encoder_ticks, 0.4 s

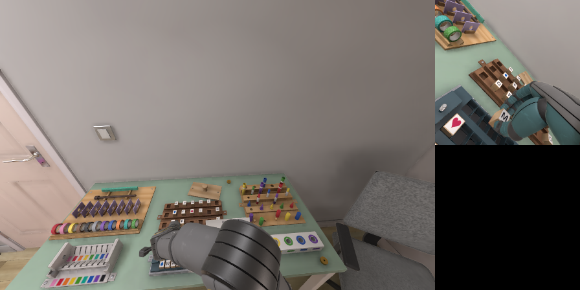R joints -72 20 -16 122 -58 31 108, 348 297 77, 0 0 -100, 100 -2 0, 17, tips 13 25 104, 18 54 105, 3 54 105. Torso joints 509. Base. Camera 28 152 723, 84 -8 -53, -9 -100 0
1229,2273,1869,3440,1387,2400,3279,17,13,25,104,18,54,105,3,54,105,509,0,0,2048

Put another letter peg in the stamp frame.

1176,2302,1901,3424,1400,2443,3342,2,15,42,98,18,44,101,4,47,103,509,0,0,2048
